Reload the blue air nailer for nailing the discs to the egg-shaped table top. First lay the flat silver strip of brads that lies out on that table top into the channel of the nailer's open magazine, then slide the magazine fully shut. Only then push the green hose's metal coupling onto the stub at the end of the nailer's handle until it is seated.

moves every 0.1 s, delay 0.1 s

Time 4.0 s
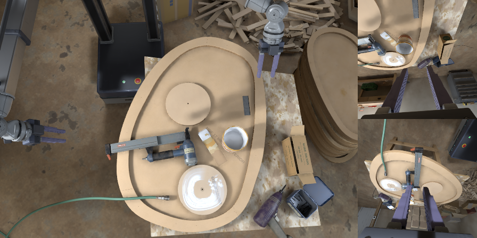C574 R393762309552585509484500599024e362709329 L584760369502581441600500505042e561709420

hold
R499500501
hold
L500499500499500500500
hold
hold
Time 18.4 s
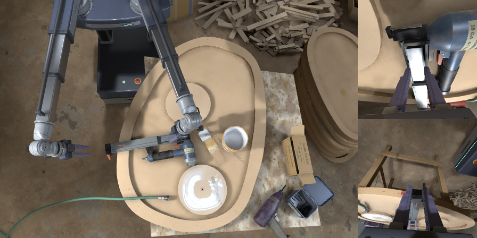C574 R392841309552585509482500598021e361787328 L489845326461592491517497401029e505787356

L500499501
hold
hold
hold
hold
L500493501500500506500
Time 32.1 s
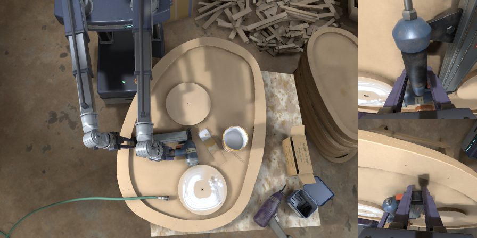C574 R444844319553585509483500599021e405790338 L491848307541591507484500599039e463790328

hold
R493494502501501495500
R480490501501502492500
R466488494501501491500 L495497500501498500500
R462489487501499492500 L497496501501499498500
R465491485501498494500 L498495501
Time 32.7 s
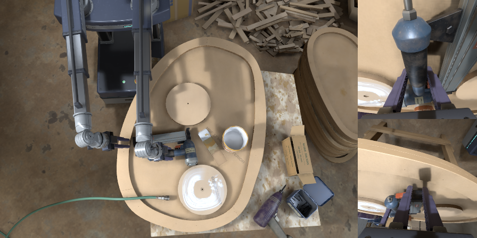C574 R437841318559580509485500599021e396790337 L489848307541591508482500598039e462790327

R471492487501498495500 L499494502500500497500
R483495493
R493497498
hold
hold
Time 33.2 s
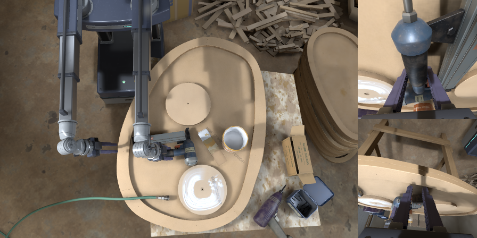C574 R425838312564576512483500598021e383790330 L489847307544590508482500598039e461790328

hold
R500501501e499503500 L499499501e499503499
R500505501e499508500 L499504501e499508499
R500509501e499512500 L499508501e500512500
R500509501e499511500 L500508501e501511500
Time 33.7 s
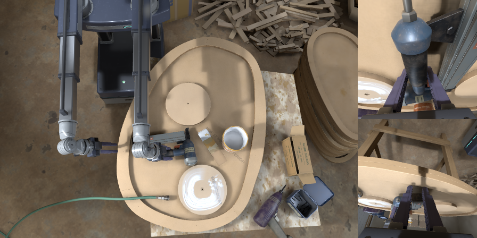C574 R425840313564576512483500598021e383791331 L489848307545589508482500598039e460791327

Re499506500 Le504506501
L500499501
hold
hold
R500498501 L499495501501500499500
hold
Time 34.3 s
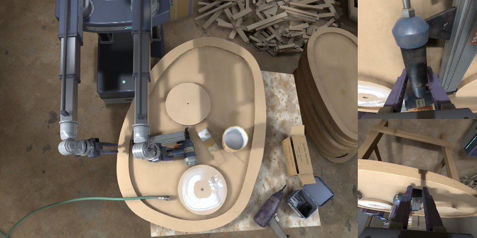C574 R425842312564576512483500598021e383794331 L489850307545589509482500598038e460794327

hold
hold
L500496501500500500519
L500499501500500501500
hold
hold
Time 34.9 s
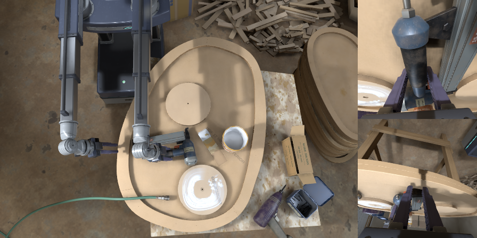C574 R425842313564576512483500598021e383794331 L489850307545589508482500598038e460794327

L500499501500500500500
hold
hold
R495498497501502499500 L500497500500500498500
R488497491503505499503 L500493500500500495500
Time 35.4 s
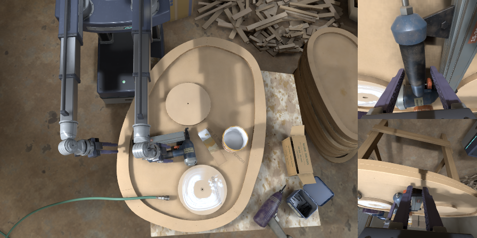C574 R425842313564576512483500598021e383794330 L489850307545589508482500598057e460794327

R479496484505507499500 L499487500501500490500
R473496480507509499500 L499481500503500485500
R470495477508511499500 L497477494502500483500
R470495477508511499500 L492475485501501483492
R469495477508511499500 L485480473497502487500
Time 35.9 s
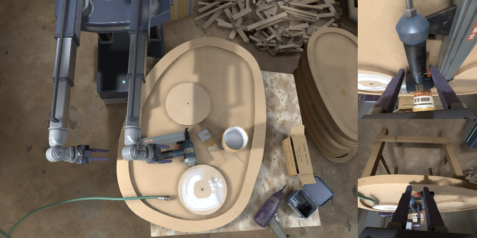C574 R414840303567574510497489599024e373794323 L488843305562577510482501598057e451794325

R469495477508511499500 L476490463493504494484
R470495477508512499500 L471499457488505500500
R470495477508511499503 L468504456486506504480
R470495477508511499500 L467505456485506505500
R470495477508511499500 L466503456485506506491
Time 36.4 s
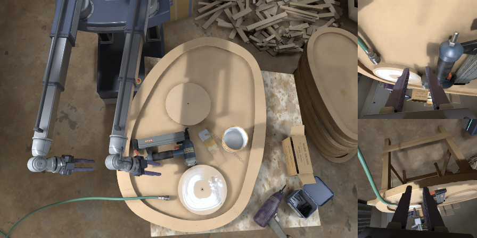C574 R397839290570571507518473595024e355794311 L473841283566574491490520597034e435794314

R475496480507510499500 L466501456485506506500
R482496486505507499500 L466500456484507506496
R490497493503504500500 L470498461486506506500
L478497471490505504500
R499498500 L488497484494503503500
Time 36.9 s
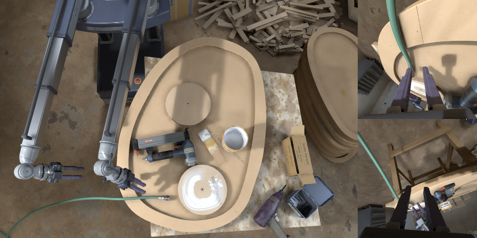C574 R389838283572570505527465590027e347794305 L459841264558575469496540591023e427794309

L495498494
L499498499
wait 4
R501498501
R502498501
hold
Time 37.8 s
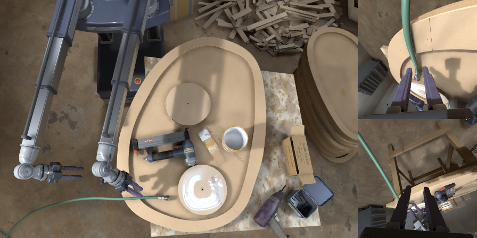C574 R388838283572570505528466590027e347794305 L457841261556575465497544590023e426794308

hold
R500498500
hold
L500499500500500501500
L502504497499501506500
L504509493498502511500
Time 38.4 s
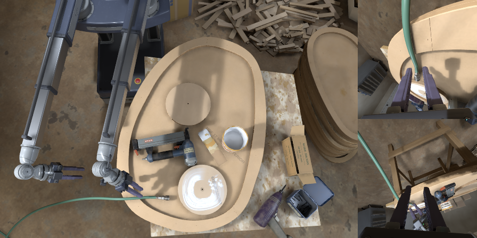C574 R389838283572570505528466590027e347794305 L457842260554576465497544590023e427794308

L505511492498504514500
L504511493498505514500
L502509494499506514500
L502508495499507514500
L500505497499506511500
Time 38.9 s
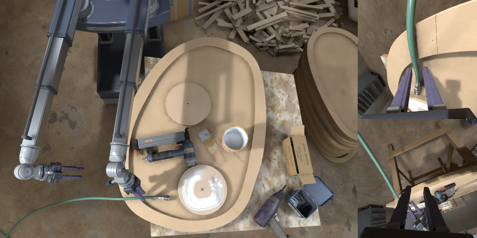C574 R389838283572570505528466590027e347794305 L458848257531586459494545589023e441794308

L501502499499504508500
L499500499
L501499500500501502500
hold
L501498501500500500477
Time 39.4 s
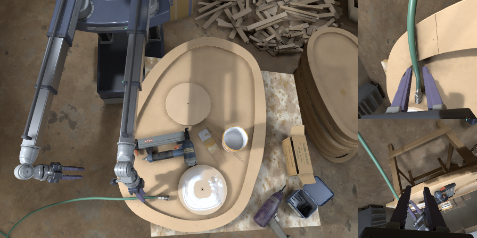C574 R389838283572570505528466590027e347794305 L459849256523587457494545589023e445794308

hold
hold
hold
hold
hold
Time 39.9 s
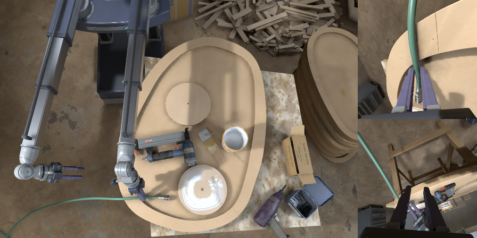C574 R389838283572570505528466590027e347794305 L459849256523587457494545589011e445794308

hold
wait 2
R500498501
R500495501e500497501 L500495501e500497500
R500491501e500493501 L500491501e500493500
R500490501e500492500 L500490501e500492500
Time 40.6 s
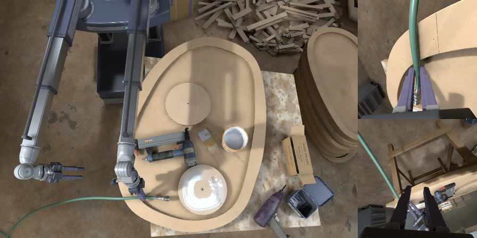C574 R389837283572570505528466590027e347792305 L459848256523587457493545589011e446792308

hold
hold
hold
hold
hold
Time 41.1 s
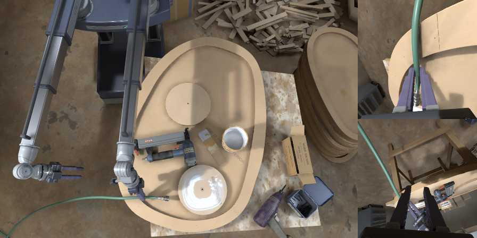C574 R389835283571570505528466590027e347791305 L459847256523587457494545589011e445791308

hold
hold
hold
L494493507495500501500
L488488514490501501500
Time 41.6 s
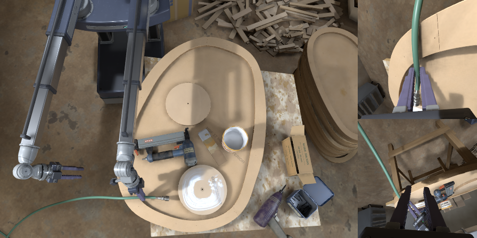C574 R389835283572570505528466590027e347791305 L459847256523587457494545589011e445791308

L478486527488506502500
R502497501 L472486535490511502500
R509497503503502500500 L469490541493515503500
R519497506508503500500 L469494542496518503500
R531496509513505499500 L470498542499519503500
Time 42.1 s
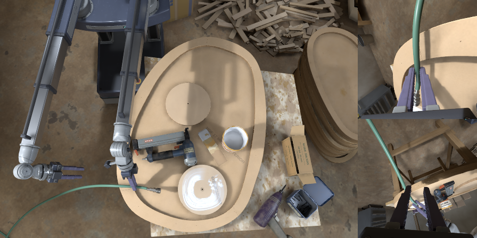C574 R390835283572570505528464589027e348791305 L448842269514580442503558581011e441791330

R539494510516506499500 L469498542499519502500
R543493512518507499500 L468498542499519502500
R544492512519507499500 L468497543499519502500
R544491512519508499500 L469497543500520502500
R543491512518507500500 L471497541500519503500
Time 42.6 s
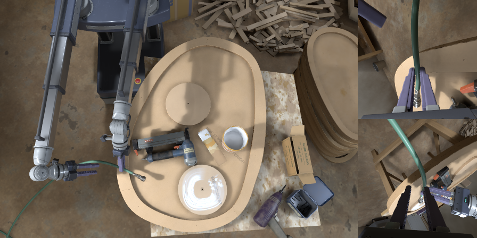C574 R411833289574565518537439570027e367791303 L430841292490579439529561574011e439791357

R542495513514507502500 L479497530500514502500
R540501512509506504500 L489498517500507501500
R528506510502504505500 L496499506500503501500
R513508506496502505500
R503506503
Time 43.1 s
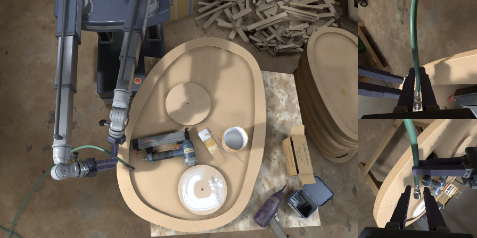C574 R429833294572566521548431555027e383791307 L423841302479578441540562568011e439791364

L500499501500501501500
hold
L500498501
hold
hold
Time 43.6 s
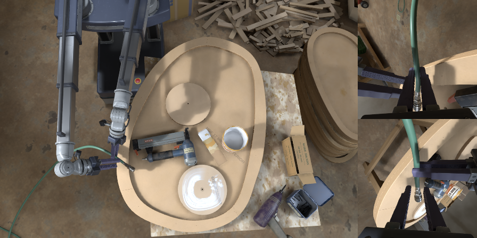C574 R429835294571568519549434557027e383792308 L423841302478578441540562568011e439792364

hold
hold
R502501503495498501500
R504504506491496502500
R506506508488494503500
R506506507488495504500
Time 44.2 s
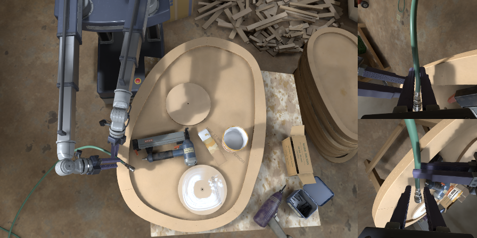C574 R430836296569570516548439563027e385792312 L423841302478578441540562568011e439792364

R507508505487496505500
R506509504488498506500
R505507503490499506500
R503505502493500505500
R502502501496500503500
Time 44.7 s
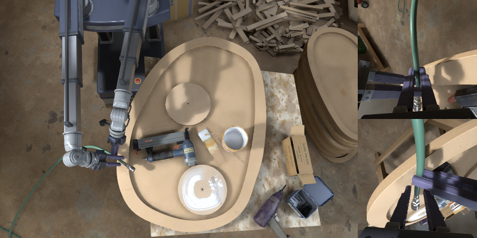C574 R433840297563577506548455575027e390791319 L423841302478578441540562568011e439791364

R501500500498500501500
hold
R500498501500500500473
hold
hold
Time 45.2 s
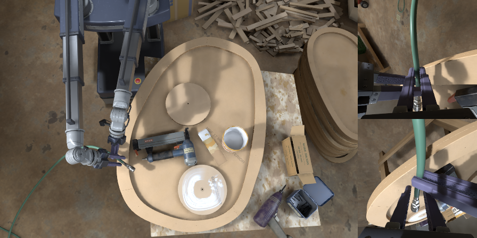C574 R433841297561579503549459577025e392791321 L423841302478578442540562568011e439791364

hold
hold
hold
hold
hold
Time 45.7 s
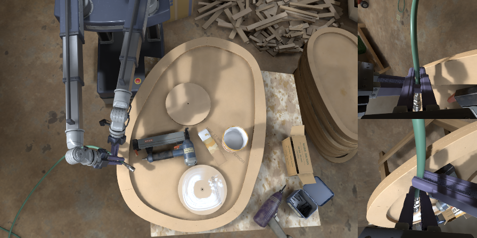C574 R433841297561579503549459577011e392791321 L423841302478578442540562568011e439791364

hold
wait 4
L500499501500500500510
L500499501500500500509
hold
hold
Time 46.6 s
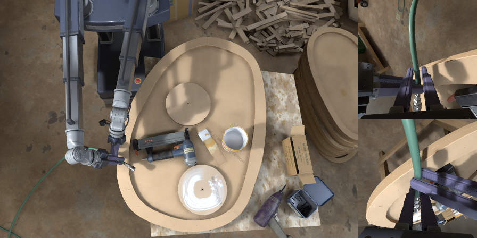C574 R433841298561579503549459577011e392791321 L423841302479578441539562568021e439791364

L500495504498500501500
L499489510494500504500
L505486516492498503500
L515489518493493499500
L523496516497489493500
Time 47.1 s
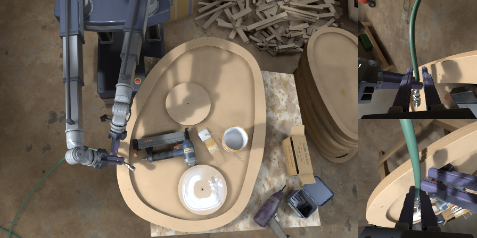C574 R433841297561579503549459577011e392791321 L425837307480573434536568564020e441791373

L527503513500487489500
L529505510503486488500
L530505510503485488500
L530503510503485487500
L530501510503485487500
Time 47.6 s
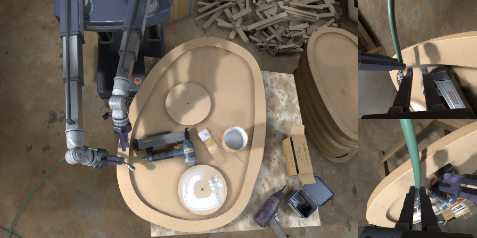C574 R433841297561579503549460577011e392791321 L439839313510576436532559575020e437791378

L530499510504485487500
L529498510504486487500
L529496511504486487500
L529494511503486487500
L529492511503486488500
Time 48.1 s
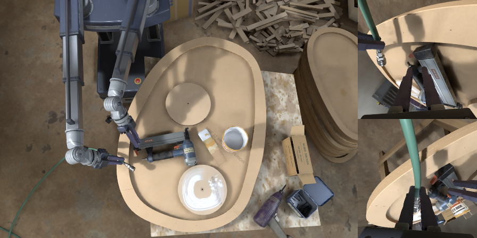C574 R433841297561579503549460577011e392791321 L453838317538575446524548584020e433791376

L529490511503486487500
L529489510504485488500
L529490507506485488500
L530494500508486491512
L529501490512487496500
